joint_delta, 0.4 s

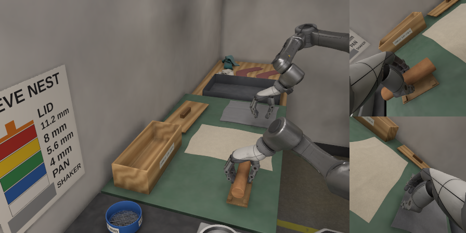R joints 71 63 -79 127 -138 75 -91, 515 -172 78, 0 0 -100, 100 0 0, 32, tips 15 27 134, 25 75 135, 6 75 135, -11 75 131. L joints 32 76 -60 135 25 -66 80, 526 307 63, 0 0 -100, -100 -1 0, 33, tips 14 -25 134, 25 -74 135, 7 -74 135, -11 -75 131. Torso joints 753. Base. Camera 438 1148 710, 33 -83 -45, -93 -36 -2

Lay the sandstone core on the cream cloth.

R500500500500500500500501t500500500i500499500m500500500r500499500 L507506504508513495498485t503469490i498518494m500510497r500505498 B500500500
